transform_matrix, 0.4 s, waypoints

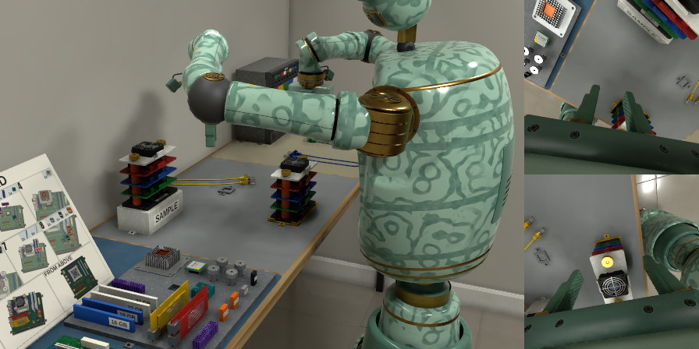R 355 -212 212, -1 0 -100, -100 1 1, 90. L 510 63 243, -1 0 -100, 37 -93 0, 36. Base. Camera -160 1404 698, 35 -87 -34, -93 -38 1
right matrix: -0.013 -1.000 -0.008 0.355 -1.000 0.013 0.003 -0.212 -0.003 0.008 -1.000 0.212; gripper: 0.090
left matrix: 0.930 0.367 -0.005 0.510 0.367 -0.930 -0.003 0.063 -0.006 0.001 -1.000 0.243; gripper: 0.036
base: 0.000 0.000 0.000

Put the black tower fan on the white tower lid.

right matrix: -0.013 -1.000 -0.015 0.350 -1.000 0.013 -0.004 -0.244 0.004 0.015 -1.000 0.225
left matrix: 0.930 0.368 -0.005 0.510 0.368 -0.930 -0.002 0.063 -0.005 0.000 -1.000 0.243
